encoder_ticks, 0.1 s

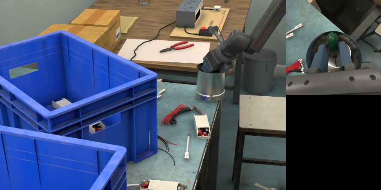R joints -4 42 111 -99 27 -43, 539 -36 99, 50 -42 -76, -64 -77 0, 26. Camera 343 1440 767, 25 -85 -46, -96 -27 -2
2001,2527,3309,919,2357,1554,26

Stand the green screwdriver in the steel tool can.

1983,2483,3333,973,2363,1511,26
